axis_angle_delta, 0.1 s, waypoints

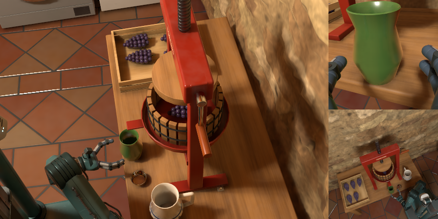R 252 323 631, 96 27 -11, 28 -96 1, 85, tips 0 -50 123, 10 50 124, -10 49 123. Camera 348 -553 2137, 6 56 -82, 98 -17 -4

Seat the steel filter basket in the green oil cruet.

position: 0.1 -2.4 0.1; rotation: -0.48 0.85 0.20 7.9; gripper: 8.2; thumb: 0.0 0.0 -0.1; index: 0.0 -0.1 0.0; middle: 0.0 -0.4 -0.1
